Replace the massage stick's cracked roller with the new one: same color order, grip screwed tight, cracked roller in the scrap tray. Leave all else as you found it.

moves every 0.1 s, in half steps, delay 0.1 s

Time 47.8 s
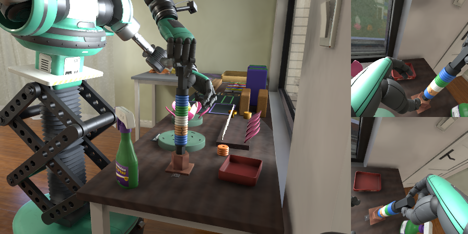C516 R505524436499600500568501427008t515530624i515563625m507544564r490541557l478541552e426444405 L515549462470560426408500538056t515488624i523418625m506418625r490460566l479461560e481529588

R500496500500390500500t502520494i504480493r499501499l500501499e415558424
R497496499500396500500t501519494i503482494e427562441
R497496499500402500500t501517495i502484495r500502499
R499498498501408502500t501515495i501485495
R501498497501412502500i502486496r500501500
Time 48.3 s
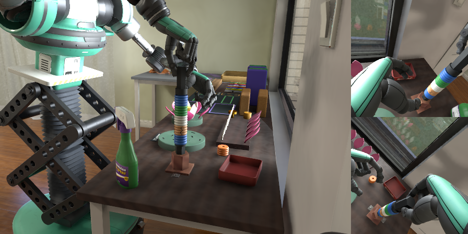C516 R505523436500600499600500509009t515530625i515563626m507545563r490543556l478542551e410457391 L515549462470560426407500538056t515488624i523418625m506418625r490460566l479461560e481529588

R501498497503414501500t501514496i502487496e496552484
R500498500503412501500t501516495i502486495e508574486
R499498498501408502500t501517495i503484495e526582492
R499500498501402502500t501518494i503483494
R497500499501396502500t502522493i504480493
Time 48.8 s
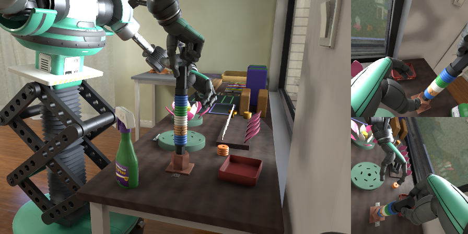C516 R505523436500600500564500577009t515530624i515563626m507545562r490543556l478542551e413473389 L515549462470560426407500538056t515488624i523418625m506418625r490460566l479461560e481529588

R498500501501390502500t501523492i503479492
R498500501501388502500t502524491i503478491
R501500502501388502500t502523492
R500500500500388500500e592498560
R500500500498388501500t502525491i504476491
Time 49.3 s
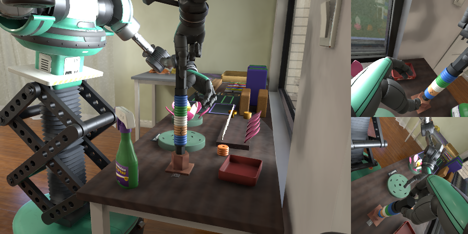C516 R505523436500600501472499596009t515530624i515563625m507545562r490543556l478542551e435477400 L515549462470560426407500538056t515488624i523418625m506418625r490460566l479461560e481529588

R500500500498388501500t502526490e581484573
R500500500498398501500
R500498500498416501500t502524491e545472555
R499500498496442500500
R499498498496470500500t502523492i504477491e514478520
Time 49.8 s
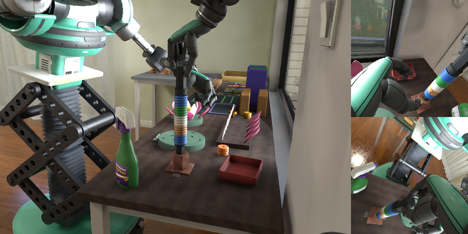C516 R505523437500600501412499547008t515531624i515563626m507545562r490543556l478542551e449473414 L515549462470560426408500538056t515488624i523418625m506418625r490460566l479461560e481529588

Rt502522492
Rt502521493i504478492
Ri504479492
hold
Rt501516495i503483494
